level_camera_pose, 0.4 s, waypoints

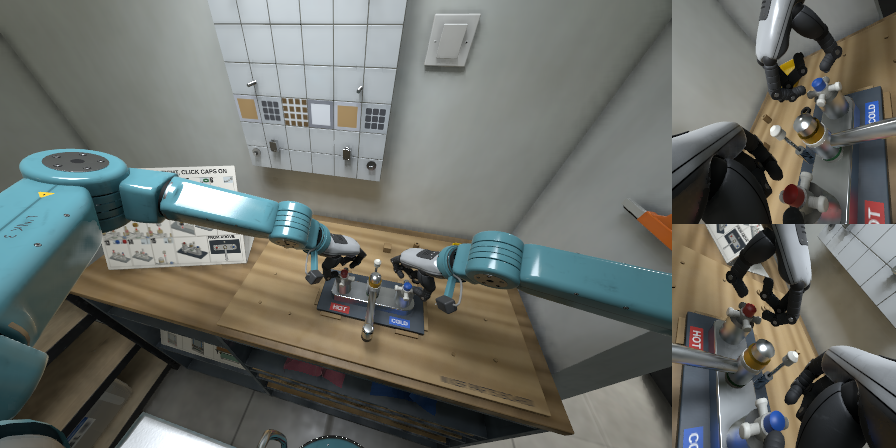R 169 461 293, 0 100 0, -52 0 85, 19, tips 17 23 107, 17 70 108, 6 43 74. L 18 461 330, 0 100 0, -86 0 -51, 19, tips 17 -23 107, 17 -70 107, 6 -43 75. Base. Camera 577, 0 67 74, 100 0 0
R542615323500600500448500585019t500500500i500500500m500500500 L505615332500600500414500449019t500500500i500500500m500500500 B500500500

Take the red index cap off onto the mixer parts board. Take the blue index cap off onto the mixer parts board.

R542618323500600500449500586019i500500501m500501500 L505618332500600500414500449019m500499500
